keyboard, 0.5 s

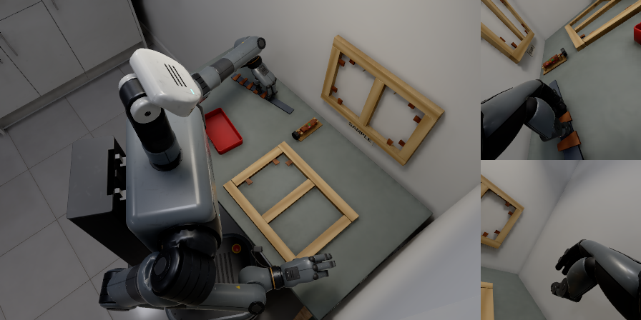R 192 1074 257, 78 57 27, 60 -80 -6, 25, tips 17 26 124, 25 67 124, 6 68 124, -13 40 67. L 44 1201 1002, 0 100 1, -80 -1 60, 25, tips 16 -26 124, 25 -68 125, 6 -68 125, -13 -40 66. Base. Camera 1226, -4 87 49, 100 5 0

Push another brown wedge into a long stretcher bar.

R> x1 L> f2 x1 thumb 1 0 0
